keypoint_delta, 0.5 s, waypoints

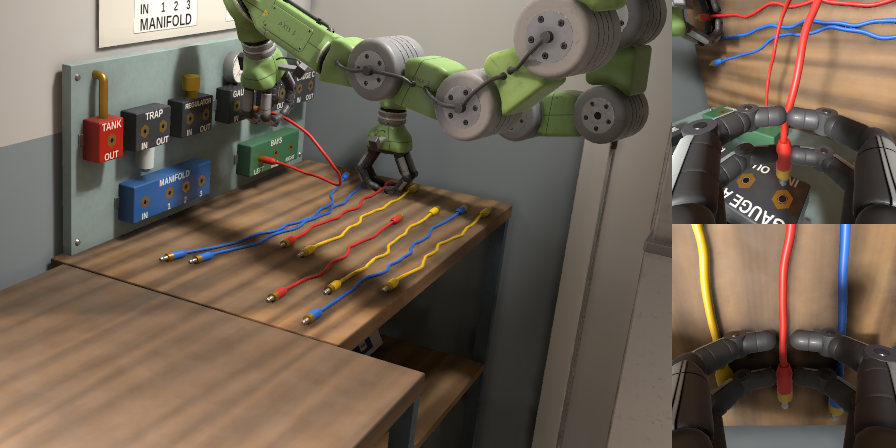R 155 592 1980, 0 100 0, -90 0 44, 10, tips 18 -13 130, 18 13 130, -18 14 131, -18 -14 131. L -82 409 1792, 20 89 40, -41 45 -79, 0, tips 18 9 130, 18 -5 131, -18 -11 129, -18 12 128. Base. Camera 589, 3 32 95, 100 -9 0

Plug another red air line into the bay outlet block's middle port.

R500502500491500503510500494t500506500i500491500m500501501r500500501 L499500500499502497503498504t500482485i500528475m500527480r500474481
